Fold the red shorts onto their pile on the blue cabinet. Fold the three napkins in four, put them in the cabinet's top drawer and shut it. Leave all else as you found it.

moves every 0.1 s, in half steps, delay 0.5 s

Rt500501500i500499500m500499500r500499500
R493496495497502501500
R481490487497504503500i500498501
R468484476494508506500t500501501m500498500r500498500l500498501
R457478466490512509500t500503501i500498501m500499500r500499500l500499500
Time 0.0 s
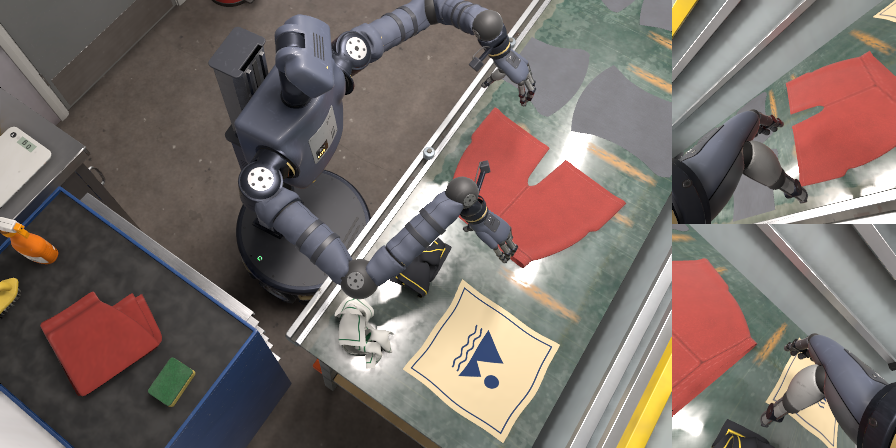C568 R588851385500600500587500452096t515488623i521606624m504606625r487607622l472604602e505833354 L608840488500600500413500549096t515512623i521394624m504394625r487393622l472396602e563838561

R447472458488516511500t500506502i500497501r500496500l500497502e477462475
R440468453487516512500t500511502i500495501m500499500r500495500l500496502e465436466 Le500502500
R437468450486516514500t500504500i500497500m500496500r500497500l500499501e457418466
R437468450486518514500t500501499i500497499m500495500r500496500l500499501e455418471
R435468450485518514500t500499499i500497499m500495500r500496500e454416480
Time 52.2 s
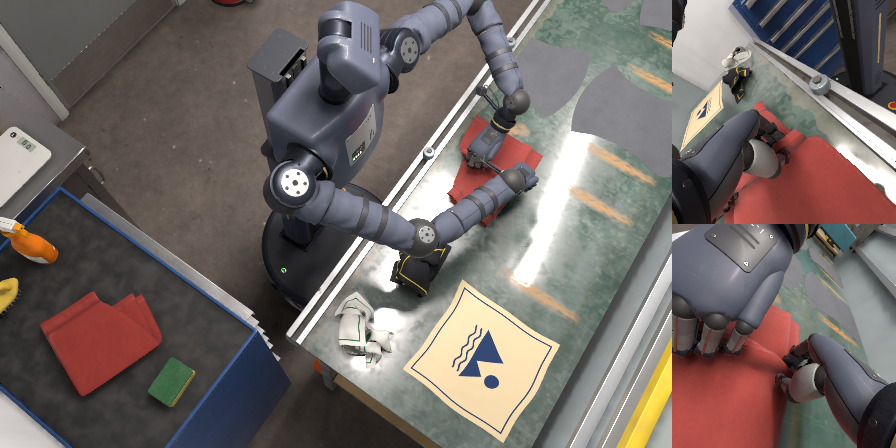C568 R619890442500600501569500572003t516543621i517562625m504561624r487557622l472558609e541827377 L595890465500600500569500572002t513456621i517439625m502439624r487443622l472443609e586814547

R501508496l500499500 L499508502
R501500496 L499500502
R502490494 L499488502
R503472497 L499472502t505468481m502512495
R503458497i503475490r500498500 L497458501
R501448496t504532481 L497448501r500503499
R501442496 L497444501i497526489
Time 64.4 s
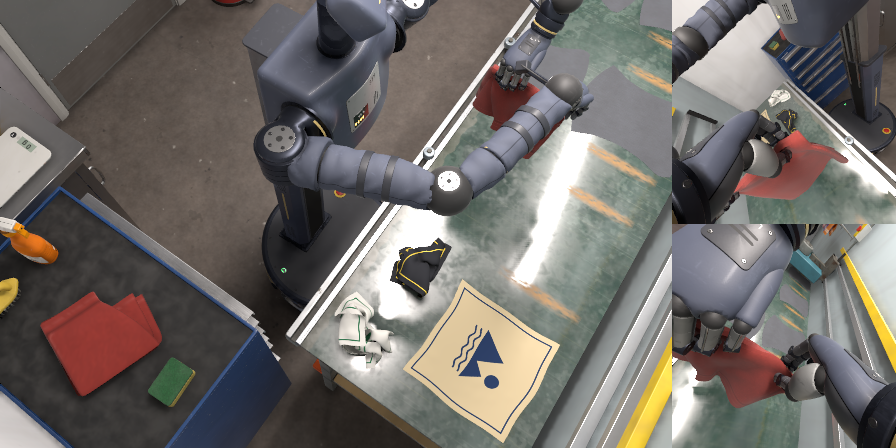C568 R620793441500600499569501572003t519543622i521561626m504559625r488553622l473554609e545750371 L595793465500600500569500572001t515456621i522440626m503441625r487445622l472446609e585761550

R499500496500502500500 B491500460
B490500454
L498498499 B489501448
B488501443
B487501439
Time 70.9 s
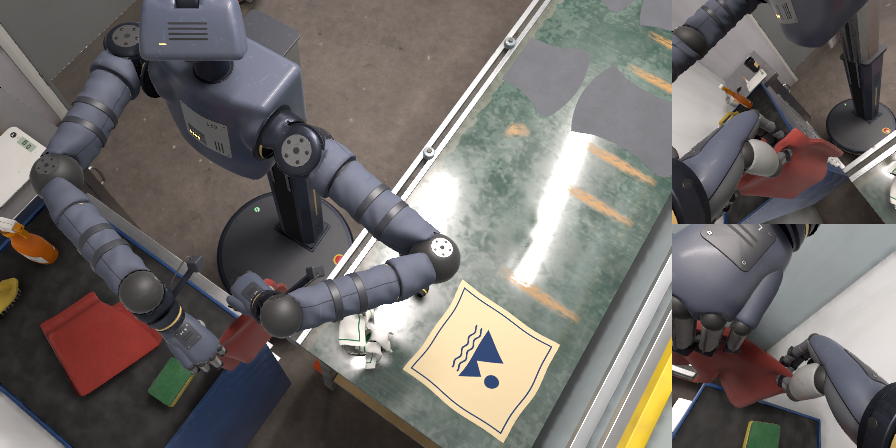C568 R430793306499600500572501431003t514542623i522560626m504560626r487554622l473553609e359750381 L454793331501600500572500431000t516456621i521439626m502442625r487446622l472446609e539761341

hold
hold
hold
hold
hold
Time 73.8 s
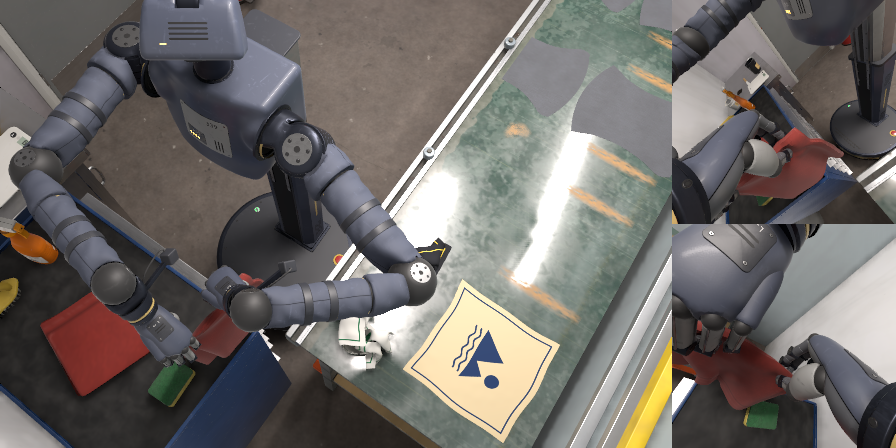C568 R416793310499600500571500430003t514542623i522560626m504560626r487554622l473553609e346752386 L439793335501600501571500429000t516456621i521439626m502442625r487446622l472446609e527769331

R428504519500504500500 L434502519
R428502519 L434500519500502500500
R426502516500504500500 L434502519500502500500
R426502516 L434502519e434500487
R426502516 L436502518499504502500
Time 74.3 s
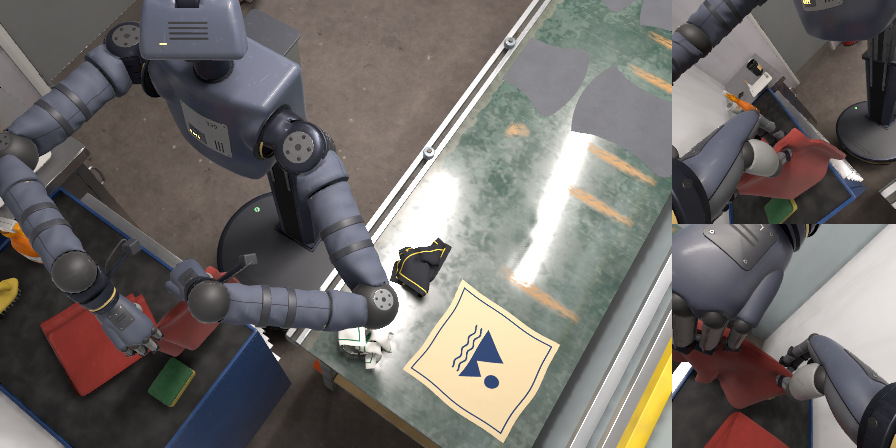C568 R397794315499600500569500428003t514542623i522560626m504560626r487554622l473553609e332752395 L422794339501600501569500428000t516456621i521439626m502442625r487446622l472446609e509774322

R428502517500504500500e470500536 L436500518
R428502517 L436502520
R426502518500504500500 L434502519500502500500
R426502518 L434502519500504500500
R426502516500504500500 L436502520
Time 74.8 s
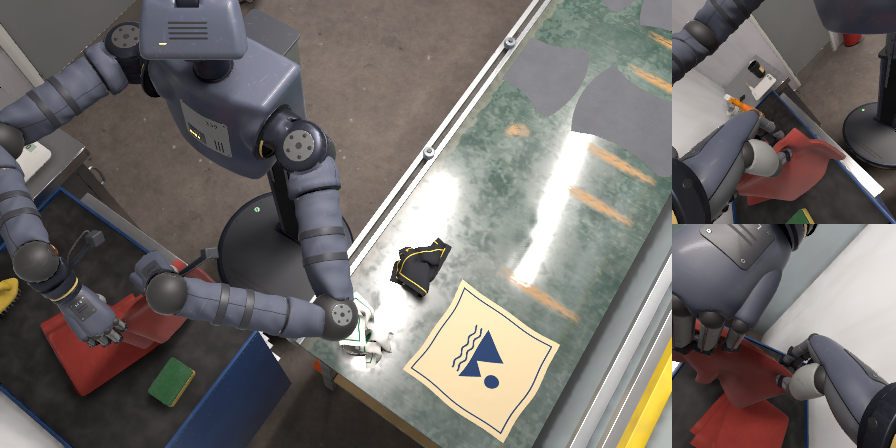C568 R378794320500600500568500426003t514542623i522560626m504560626r487554622l473553609e322755405 L404795343501600501568500426000t516456621i521439626m502442625r487446622l472446609e490776317

R426502516 L436502520499504502500
R426502516499504502500 L436502520
R426502516e483498530 L436502520
R426502516500504500500 L436502520499502502500
R426502516500504500500 L435500522499504502500e439484517
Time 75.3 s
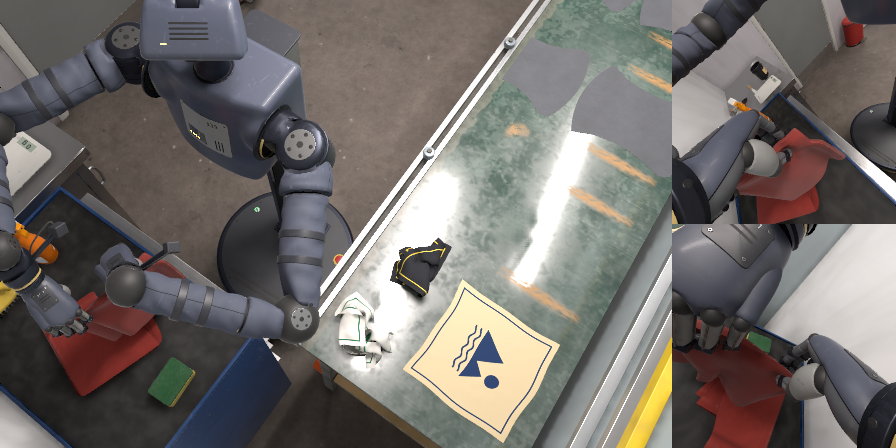C568 R359795325500600500566500425003t514542623i522560626m504560626r487554622l473553609e314757415 L386795348501600501565500424000t516456621i521439626m502442625r487446622l472446609e471776317

R426502516500504500500 L436502520500504500500
R431502516500504500500 L442502520
R438502514499504502500 L449502518500502500500
R450500510 L461500514499502502500l501501500
R464498504 L474500512499502502500
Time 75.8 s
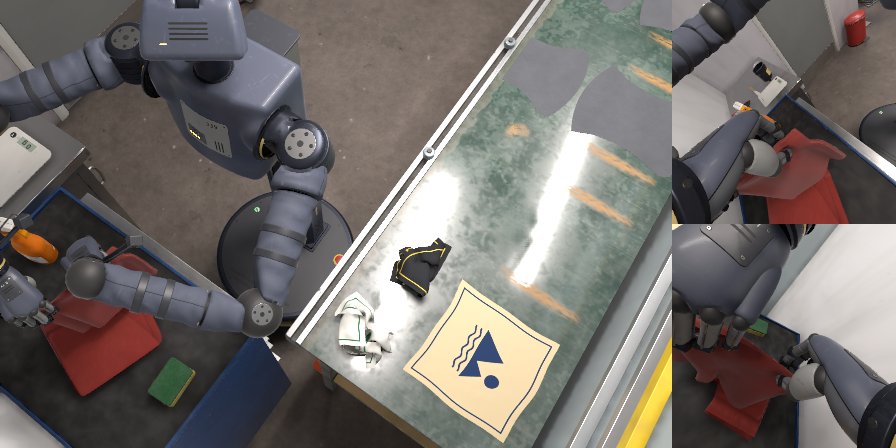C568 R343796329500600500564500423003t514542623i522560626m504560626r487554622l473553609e310758423 L370796351500600500564500423000t516456621i521439626m502442625r487446622l472446609e453775320

R480500502500502500500 L489500507
hold
hold
hold
hold
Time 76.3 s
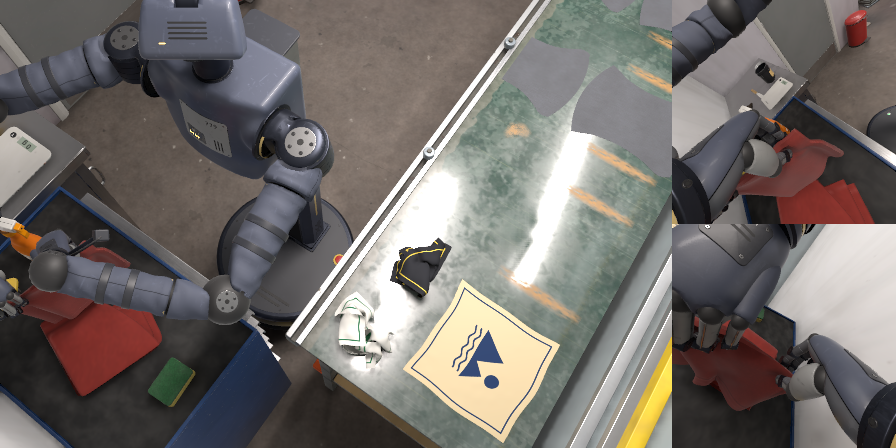C568 R325797334500600500562500422003t515542623i522560626m504560626r487554622l473553609e307760429 L352797356500600500562500422000t516456621i521439626m502442625r487445623l472446609e439772326

R494498498
hold
hold
hold
hold
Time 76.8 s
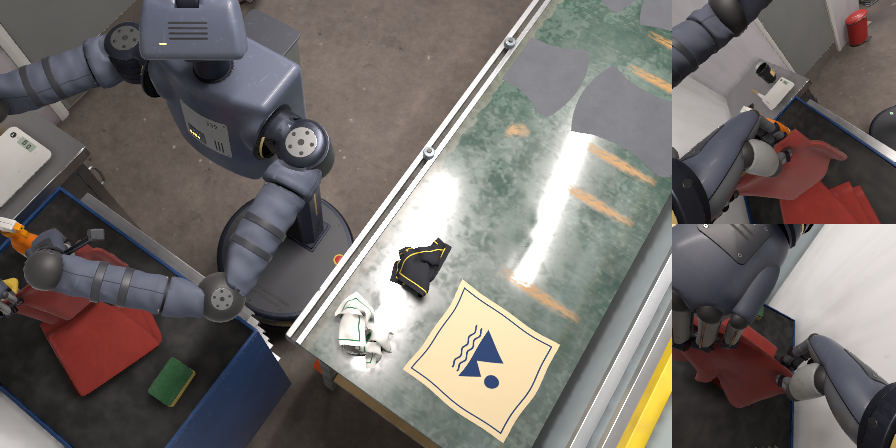C568 R323797334500600500562500422003t515542623i522560626m504560626r487554622l473553609e307760429 L351797356500600500562500421000t516456621i521439626m502442625r487445623l472446609e437772327

hold
hold
hold
hold
hold
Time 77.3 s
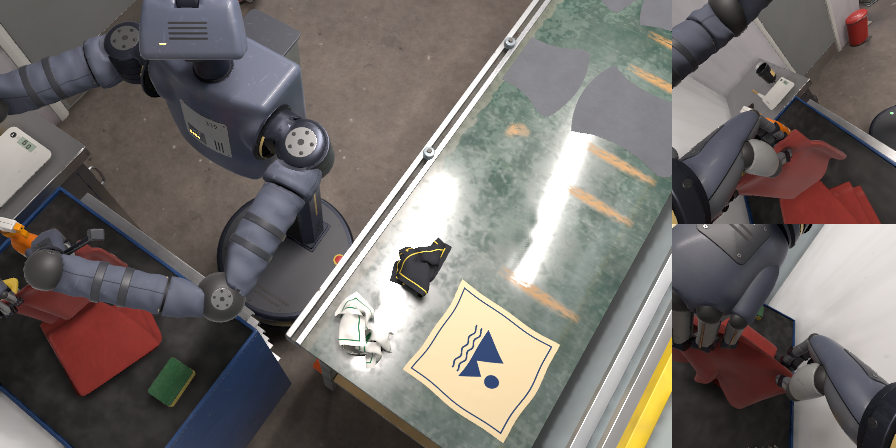C568 R323797334500600500562500422003t515542623i522560626m504560626r487554622l473553609e307760429 L351797356500600500562500421000t516456621i521439626m502442625r487445623l472446609e437772327

hold
hold
hold
hold
hold
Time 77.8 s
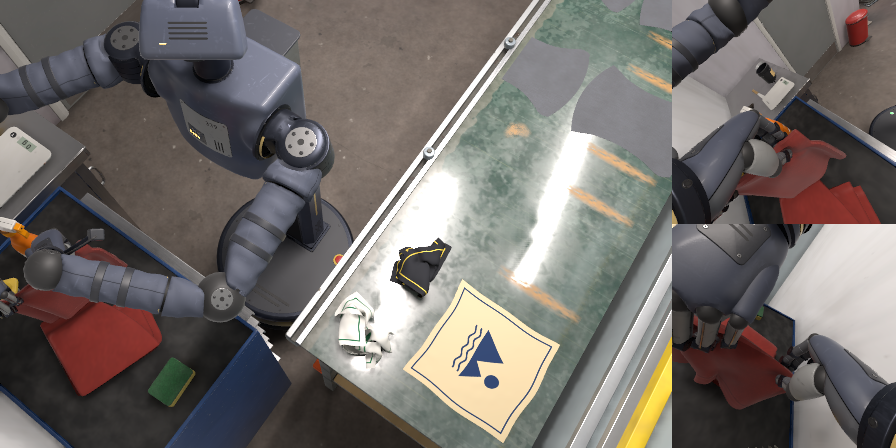C568 R323797334500600500562500422003t515542623i522560626m504560626r487554622l473553609e307760429 L350797356500600500562500421000t516456621i521439626m502442625r487445623l472446609e437772327

hold
hold
hold
hold
hold
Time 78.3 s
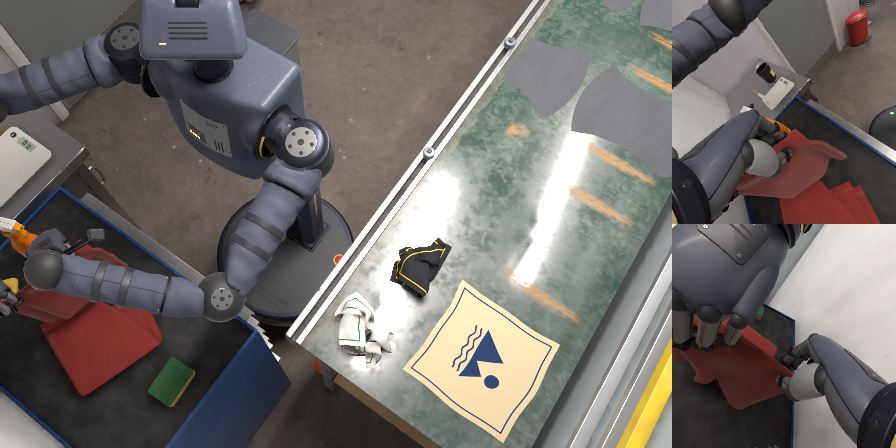C568 R323797334500600500562500422003t515542623i522560626m504560626r487554622l473553609e307760429 L350797356500600500562500421000t516456621i521439626m502442625r487445623l472446609e437772327

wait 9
R496506499 L502506505
R498514499 L503514503502500501500
R498524499 L504524501503500503500
R498530499 L503530499503500503500
R501534496 L503532497505502504500
R505534493e501506496 L504534495507502505500
R510534489e504508489 L511534487509500505500
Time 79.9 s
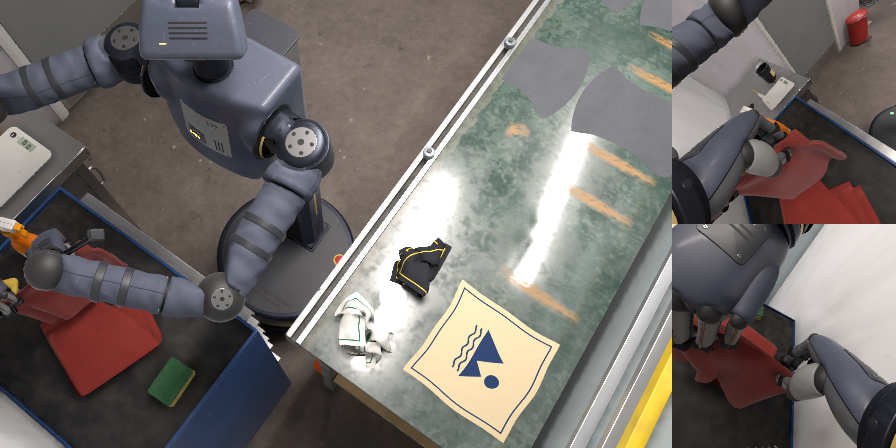C568 R323797334500600500562500422003t515542623i522560626m504560626r487554622l473553609e307760429 L350797356500600500562500421000t516456621i521439626m502442625r487445623l472446609e437772327

R516530480 L520532479508500507500
R519528475 L523528476509500510500
R520526473 L524526474512500508500
R519524475 L525526473512500508500
R519524475 L523524472511500510500
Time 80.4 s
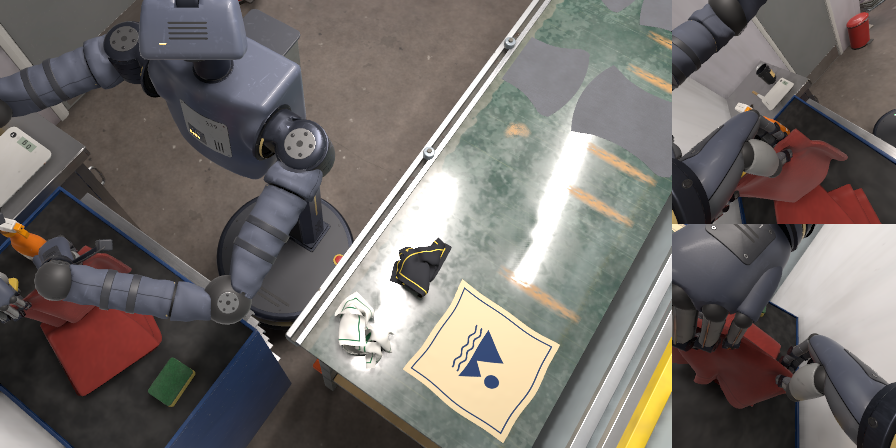C568 R323804334500600500562500422003t514542623i522560626m504560626r487554622l473553609e307763429 L350804355497600503561504421000t516456621i521439626m502442625r487446622l473446609e440778327

R518524472 L522524474511500510500
R518524474 L524526474512500508500
R519524475 L524528474510500508500
R519526475 L521528476510500508500
R517526476 L521528476510500508500
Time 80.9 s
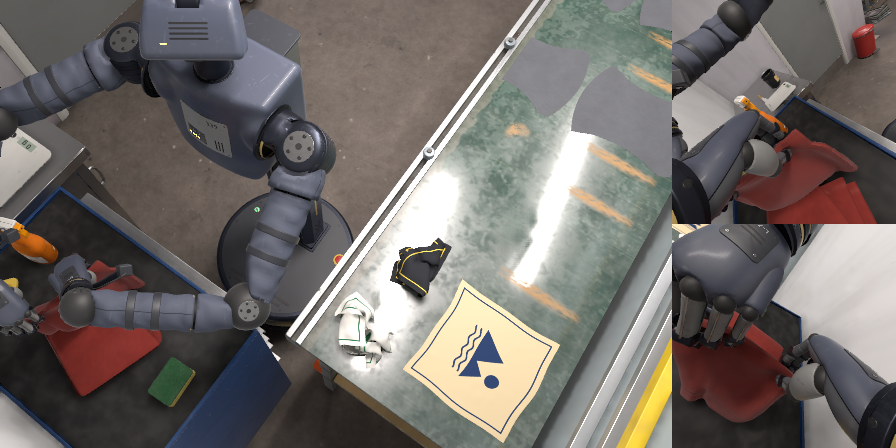C568 R328812328500600500562500422003t514542623i522560626m504560626r487554622l473553609e310767424 L356813349490599513560517422000t516455621i521439627m502442625r487446622l473446609e449787326

R517526476 L521528476510500508500e525516502
R517526476 L521528476510500508500
R517526476 L521528476510500508500
R517526476 L522530474509500505500
R517526476 L521528476509500505500m502513494
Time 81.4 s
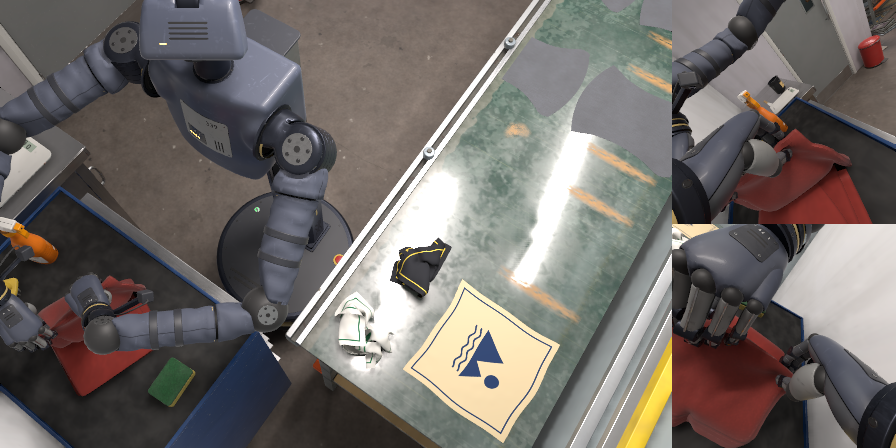C568 R333819321500600500562500421003t514542623i522560626m504560626r487554622l473553609e314770417 L361819342482596523558529424000t516455621i521439627m502442625r487446622l473446609e456794326

R519526475 L521528476508500507500
R518526474 L521530476508498507500
R518526474e524504474 L523528476509498505500
R519524477 L524528474509500505500
R518522474 L522526474507500505500
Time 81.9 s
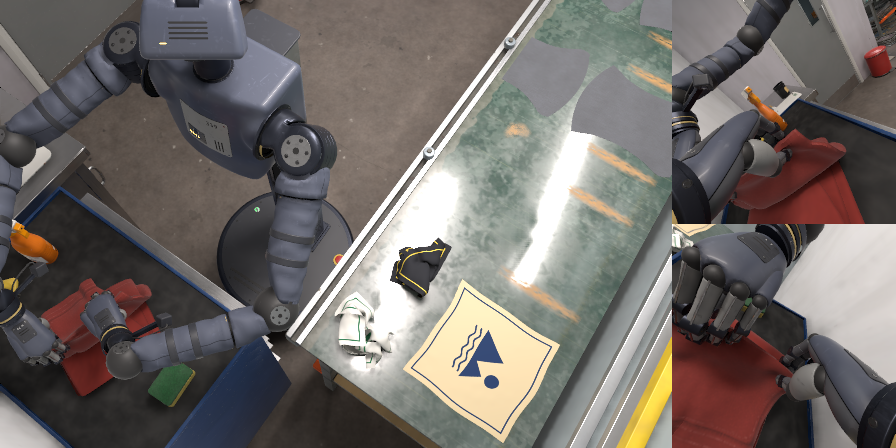C568 R338826315500600500562500422003t514542623i522560626m504560626r487554622l473553609e319773410 L365826337476592531556539427000t516455621i521439627m502442625r487446622l473446609e461799327

R518522474 L521526476505500504500
R517520476 L521522476505500504500
R516518478 L521520478
R512514483 L516516484502500501500
R508508488 L510512489
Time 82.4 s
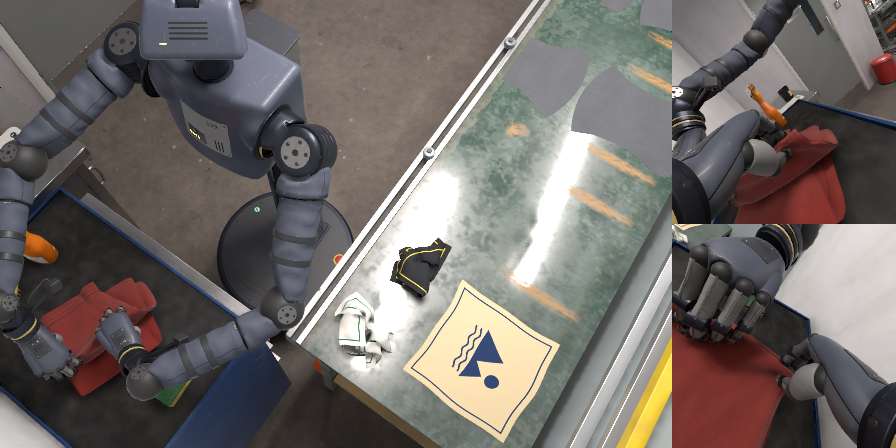C568 R343833309500600500562500422003t514542623i522560626m504560626r487554622l473553609e326776403 L370833330470588538554548431000t516455621i521439627m503442626r487446622l473446609e464802329

R503504492 L506506494
R501500496 L503502499500500500500
hold
hold
hold
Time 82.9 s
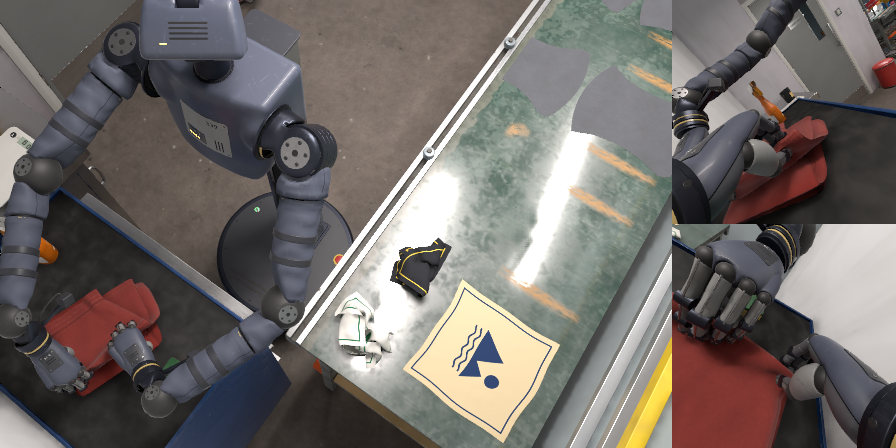C568 R348839302500600500562500422003t514542623i522560626m504560626r487554622l473553609e334778397 L376839323468585542552553433000t516455621i521439627m503442626r487446622l473446609e464803330

Rt507537478r501497499 L503500499t505467480
R499498497t505528485i498479491m501488494r501499499l500502500 L505500498t503476488i498522491m502509496r500500499l499498500
R501498496t502508496i499491496m501495497r501503499l499506500 L506500496t500495498i499511496m502503498r500496499l499494500
R502498494t501494501i499499499m500499499r501506499l500508500 Lt499510502i500502498m501499499r501494499l500492500
Rt501488502i498504499m500503499r500509499 L503500497t499515503i502498499m501495500r501491499l500493500
R503498497i499502499m500502499r500507500l500506500 L503500497i501499499m500498499r501495500l500495500
R503498497t500487501i499507499m500507499r500507500l500508500 L501498496t500514502i501494500m500493500r500493500l500492500
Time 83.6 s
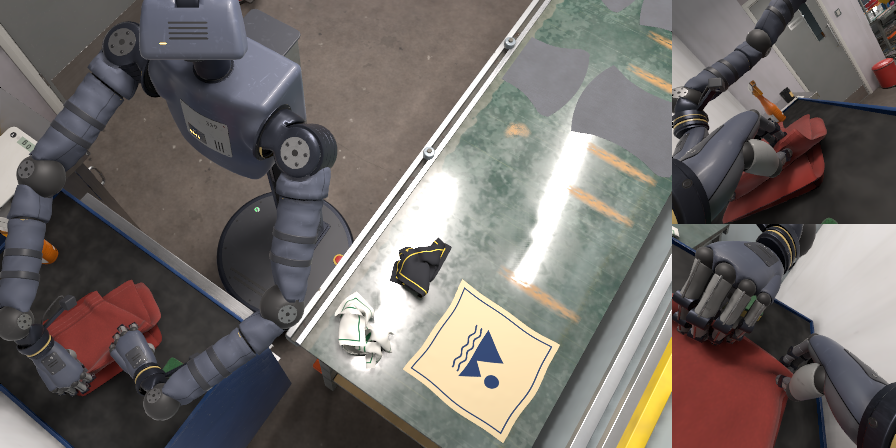C568 R349839301500600500562500422003t514542623i522560626m504560626r487554623l473553609e335779396 L376839323467585542552553433000t516455621i521439627m503442626r487446622l473446609e464803330

Rt500494500i500503500m500503500r500503500l500506500 L501498498t500505500i500497500m500497500r500497500l500495500
R503498499t500495499i500506500m500506500r500505500l500508500 L501498498t500505499i500494500m500494500r500494500l500493500
Rt500498500r500504500 L503498499t500500499i500497500m500497500r500497500l500497500
R501498498t500496500i500506500m500506500r500506500l500507500 L503498499t500504500i500494500m500494500r500494500l500494500
R501498498l500504500 L503498499l500495500
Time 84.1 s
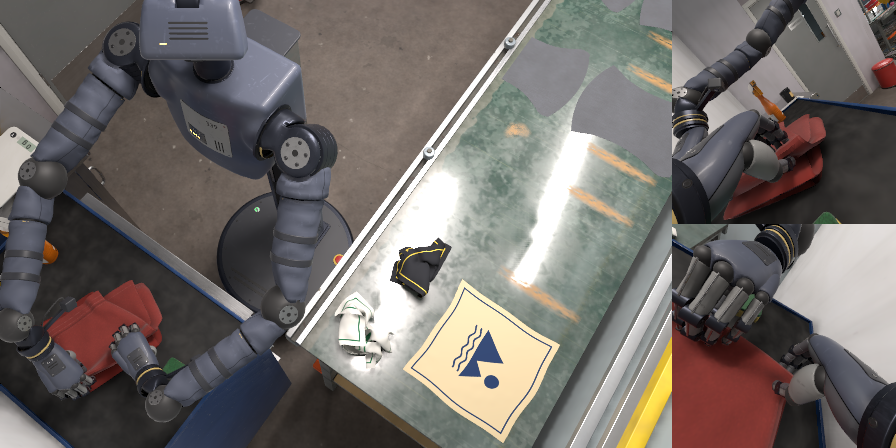C568 R349839300500600500562500421017t515531625i521562625m504562625r487564622l472562609e336779395 L377839322468585542552553433017t515470625i521438625m504438625r488437621l472437609e464803330

hold
hold
hold
R504498495t500498500i500501500m500501500r500501500l500502500 L504500495t500502500i500498500m500499500r500499500l500499500
R510498491t500496500i500503500m500504500r500504500l500504500 L508498488t500503500i500497500m500497500r500497500l500497500
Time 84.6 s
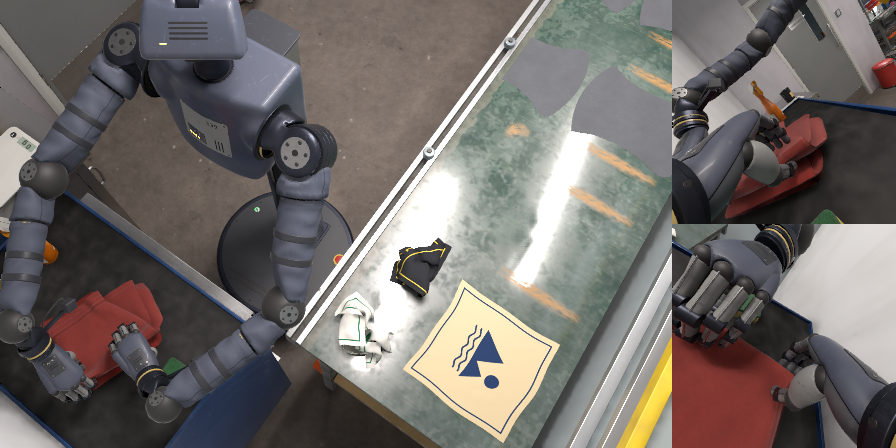C568 R350839300500600500562500421032t515523624i521570625m504570625r488571622l472573609e337778395 L377839321467585542552553433031t515476624i521430625m504430625r488430621l473428609e464803329

R514496484 L512496483t500504500i500496500m500496500r500496500l500497500
R518492479t500496500i500504500m500504500r500504500l500503500 L518492479l500497500
R522480474t500497500r500503500l500503500 L519480475497500497500t500503500i500497500m500497500r500497500l500497500
R522466474499502502500 L519466475492500493500e517472481
R514456484500508500500m500501500 L522456480488496492500
R503450497500514500500 L526454486487490489500
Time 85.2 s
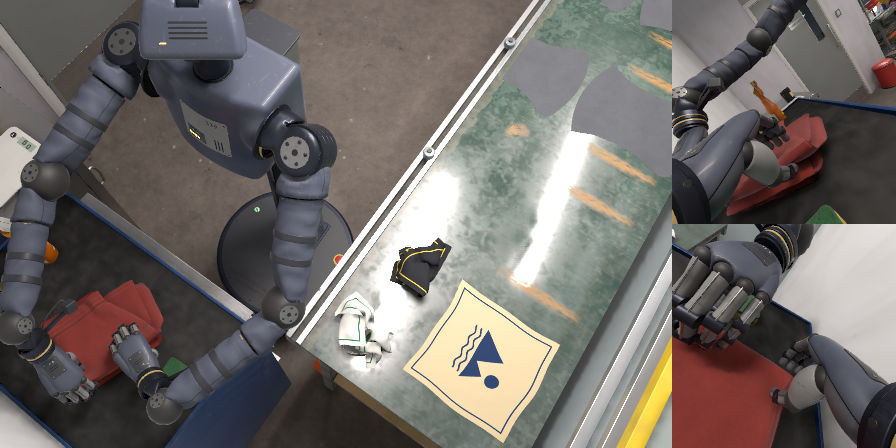C568 R351838299500600500562500421038t515520624i521573625m504573625r487573622l472576609e339778393 L378839320467585542552553433038t515479625i521427625m504427625r488427621l473424609e464802329

R500450506500516500500 L526452492488488487500
R500450511500516500500e455466525 L527452497488486487500
R503450516500518500500e455466526 L529456497489486488500
R503448520500518500500e456468529 L530456498489486488500
R503448527500518500500e456462529 L532456501489488488500
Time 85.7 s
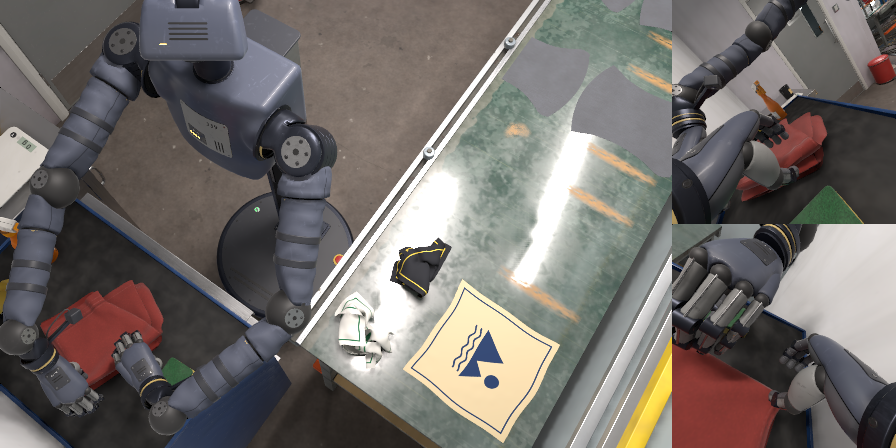C568 R355832292500600500560500420046t515516624i521577625m504577625r487578622l472580609e345774388 L384832313470588537555547431045t514483625i521423625m504423625r488422621l473420609e469797325

R501448534500518500500 L532458505489488490500e545474493
R497450537501516498500 L531460509489488490500
R497454537501514498500 L528464512491488490500
R499468534500512500500 L523476512493492491500
R498474525500508500500 L517482506496494494500
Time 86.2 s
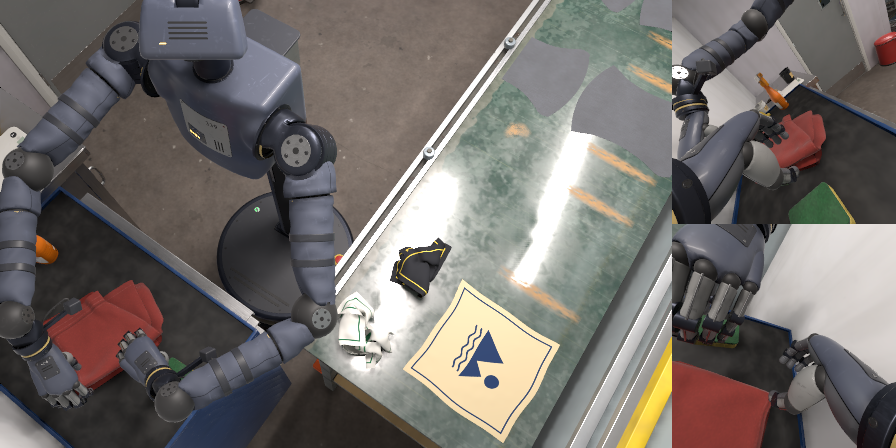C568 R356818296499600500546500411046t515516624i521577625m504578625r487578622l472580609e333766394 L392820311478595523569532435046t514483625i521423625m504423625r488422621l473420609e483792322

R497488514 L509490503
L502496501500500500500
hold
R500500500500502500500
hold
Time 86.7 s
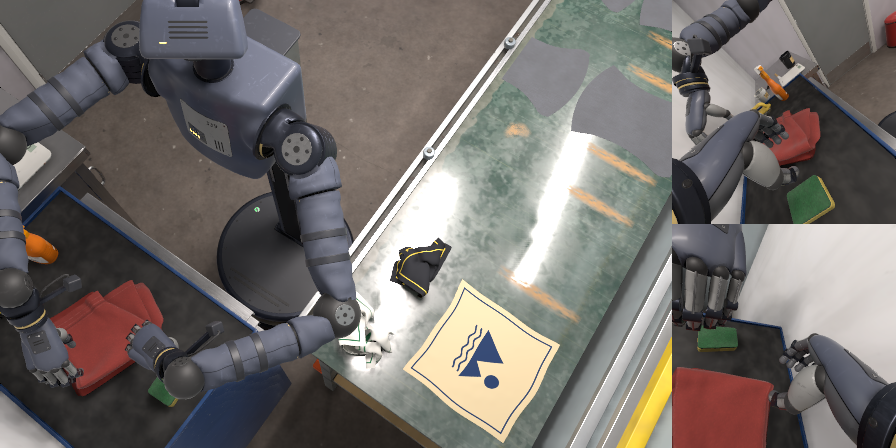C568 R356806305500600499533499406046t515516624i521577625m504578625r487578622l472580609e323756403 L400810313485598511578519440046t514483625i521423625m504423625r488422621l473420609e493786321

R500500500500500500500
R500500500
hold
hold
B494500500
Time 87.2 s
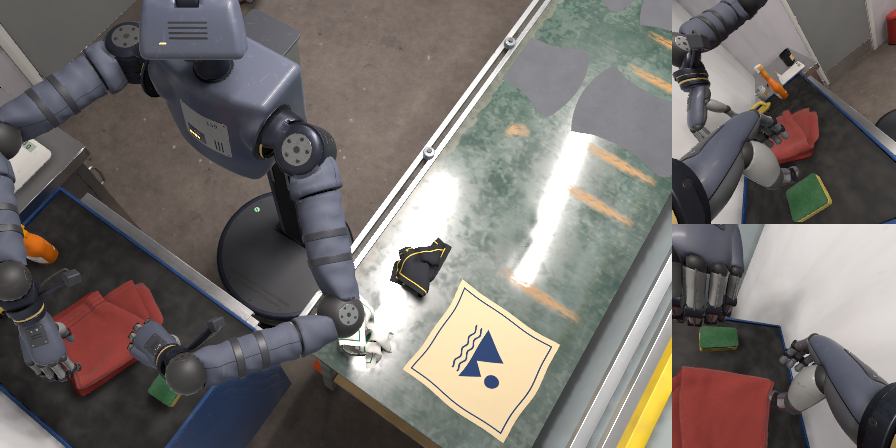C568 R355804307500600500531500405046t515516624i521577625m504578625r487578622l472580609e322754405 L401809313486598511578518441046t514483625i521423625m504423625r488422621l473420609e494785321

B484500500
B473500500
B463500500
B453500501
B446500501
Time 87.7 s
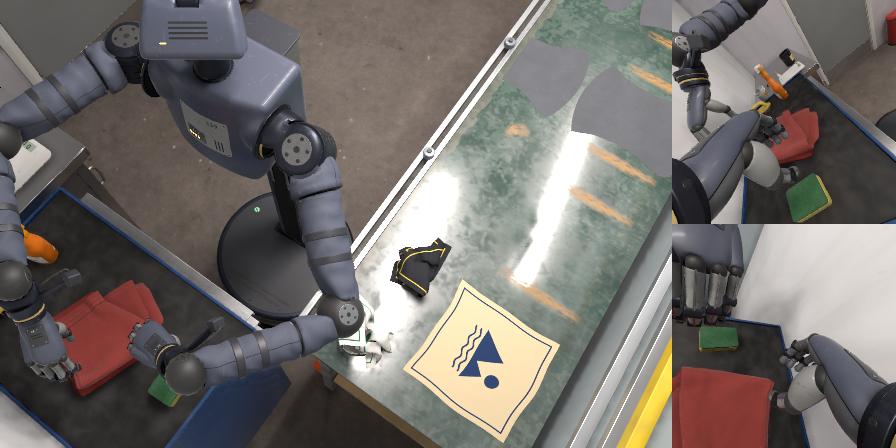C568 R355804307500600500531500405046t515516624i521577625m504578625r487578622l472580609e322754405 L401809314486598511578518441046t514483625i521423625m504423625r488422621l473420609e494785321

B440500501
L502500501 B436500501
B434500501
B434500501
B436500501
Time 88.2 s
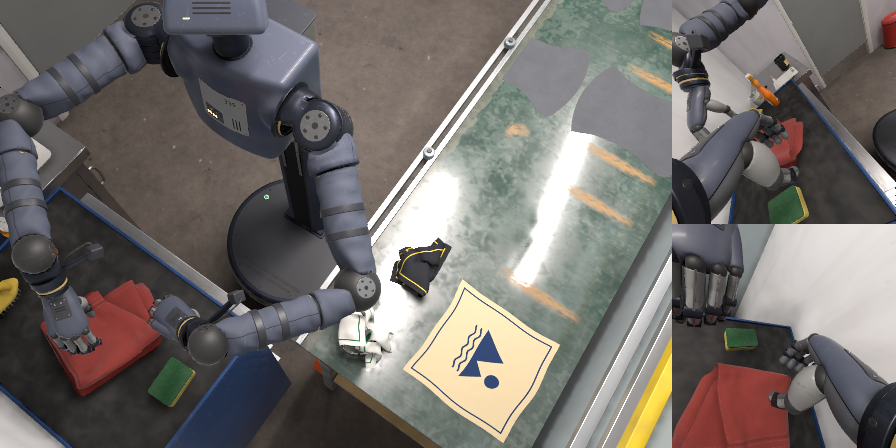C568 R366804322500600500531500405046t515516624i521577625m504578625r487578622l472580609e331754418 L411809329486598511578518441046t514483625i521423625m504423625r488422621l473420609e503785334

B440500501
B445500500
B453500500
B463500500
B473500501
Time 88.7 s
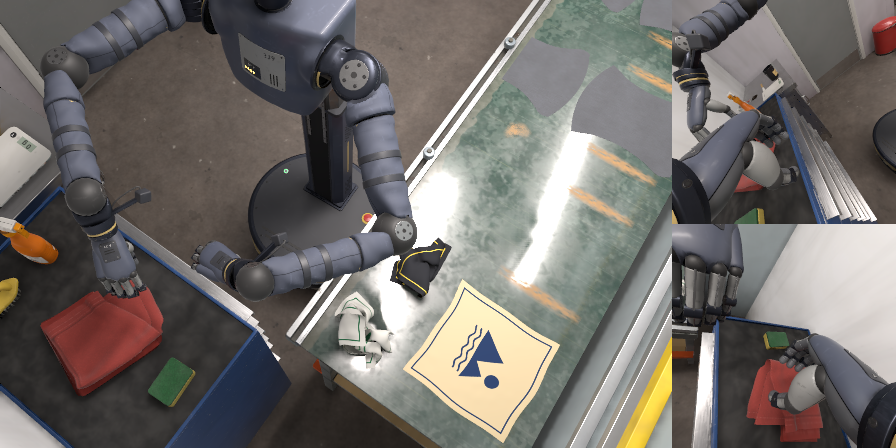C568 R386804352500600500531500405046t515516624i521577625m504578625r487578622l472580609e350754447 L431809359486598511579518441046t514483625i521423625m504423625r488422621l473420609e523785363

B483500500
hold
hold
hold
hold
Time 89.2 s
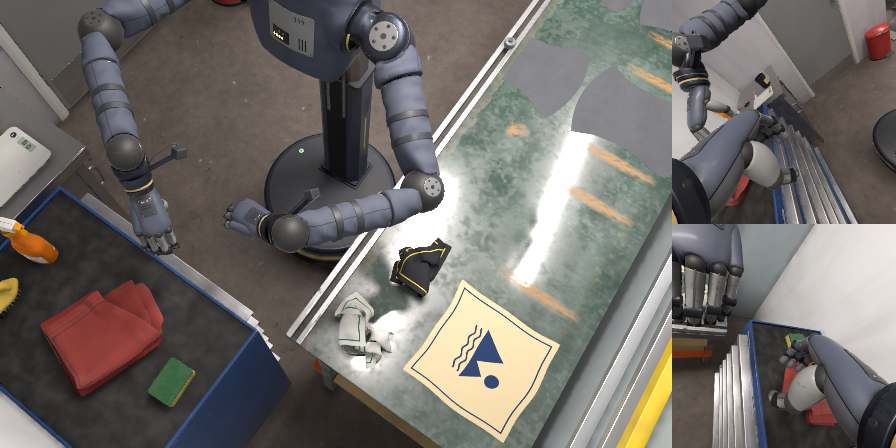C568 R400803374500600499531500405046t515516624i521577625m504578625r487578622l472580609e365754470 L446809381486598510579518441046t514483625i521423625m504423625r488422621l473420609e538785387

hold
hold
hold
hold
hold
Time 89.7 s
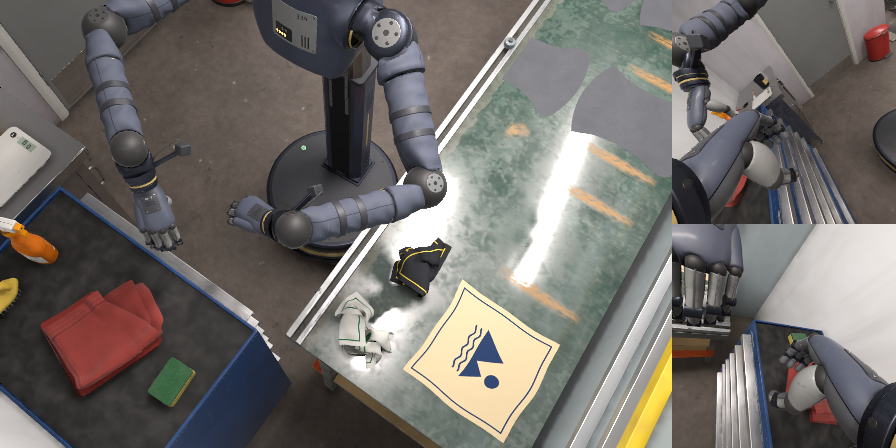C568 R401804375500600500531500405046t515516624i521577625m504578625r487578622l472580609e367754473 L447809382486598511579518441046t514483625i521423625m504423625r488422621l473420609e541785390

R500504500 L500504500
R501514503e500516500 L501514503e500516500
R501528503e500530500 L501528503e500530500
R500540500e500540500 L500540500e500540500
R499550497e500546500 L499550497e499544502
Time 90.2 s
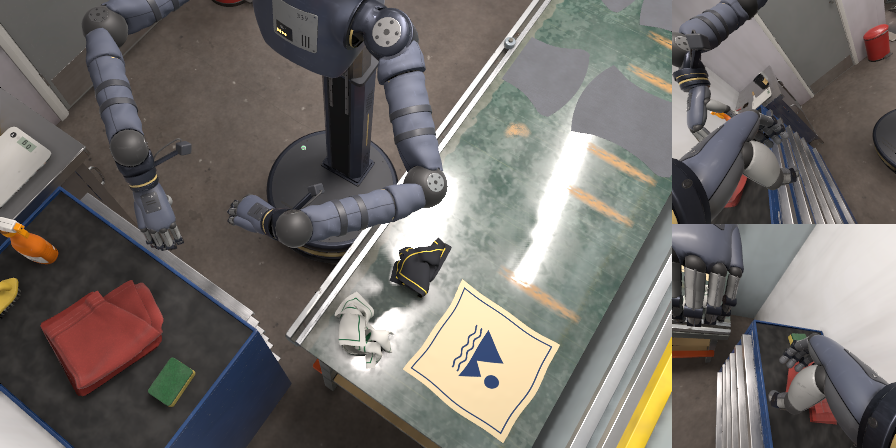C568 R401804375500600500531500405046t515516624i521577625m504578625r487578622l472580609e367754473 L447809382486598511579518441046t514483625i521423625m504423625r488422621l473420609e541785390

R498548499e500544500 L499548497e499542502
R500540500e500538500 L500540500e500538500
R499536502e500538500 L501538503e500538500
R501536503e500538500 L501536503e500538500
R500536500e500536500 L500536500e500536500
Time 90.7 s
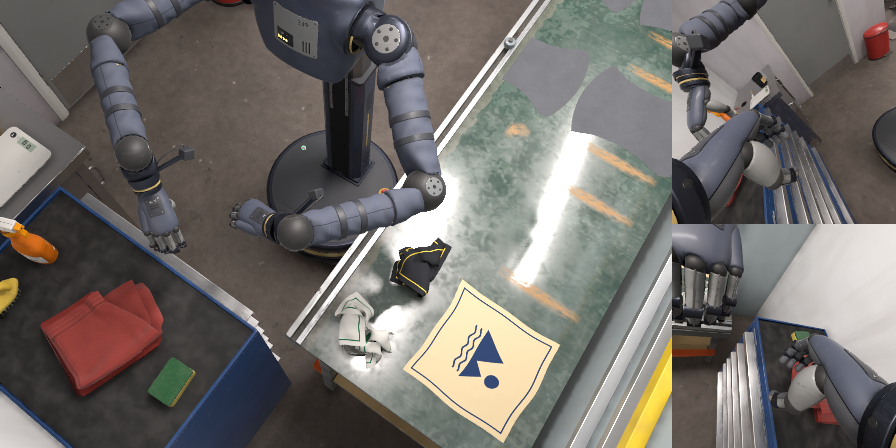C568 R402810375500600500531500405046t515516624i521577625m504578625r487578622l472580609e367760473 L447815383486598511579518441046t514483625i521423625m504423625r488422621l473420609e541790390

R500536500e500536500 L500536500e500536500
R500534500e500534500 L500534500e501536498
R500538500e500540500 L500538500e500540500
R500538500e500540500 L500538500e500540500
R500538500e500538500 L500538500e500538500
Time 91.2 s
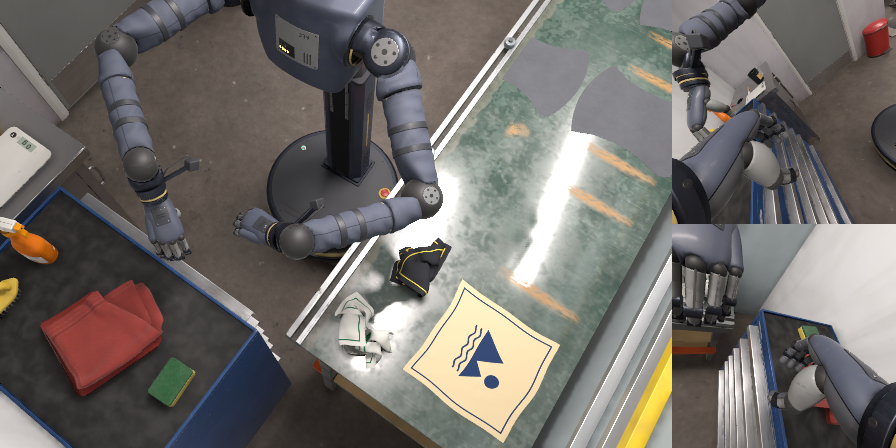C568 R402823375500600500531500405046t515516624i521577625m504578625r487578622l472580609e367771473 L447828382486598511579518441046t514483625i521423625m504423625r488422621l473420609e541802391

R500536500e500536500 L500536500e500536500
R500532500e500534500 L500532500e500534500
R499522502e500528500 L499522502e499530497
R499510502 Le499518497
hold
